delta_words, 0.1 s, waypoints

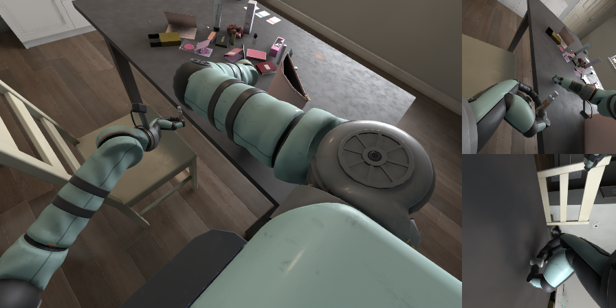R -37 534 584, -26 77 59, -92 0 -40, 4, tips 15 25 90, 15 49 91, 5 36 63. L -79 444 367, 87 20 46, 48 -58 -66, 1, tips 15 -29 90, 17 -46 92, 6 -38 52. Camera 540, 11 85 51, 99 -13 0

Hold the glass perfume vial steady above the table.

R right 0 close 4t501507497i501493497m500500495 L right 0 open 1t502491496i501509494m500500500
